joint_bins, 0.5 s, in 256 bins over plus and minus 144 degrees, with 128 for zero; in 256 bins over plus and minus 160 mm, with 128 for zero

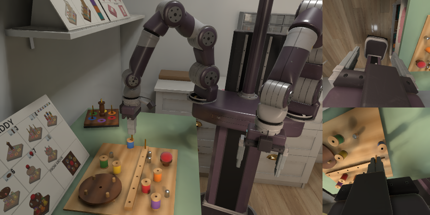R joints 48 11 37 107 2 25 32, 276 -423 889, 1 1 -100, -99 -13 -1, 5. L joints -21 16 23 100 0 41 21, 410 55 955, 0 0 -100, 0 -100 0, 94. Torso joints 683. Base. Camera 1037 -24 1377, -86 -31 -41, -36 93 4

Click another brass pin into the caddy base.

143 136 124 118 128 134 111 0 128 128 128 128 128 128 128 255 128 128 128 128
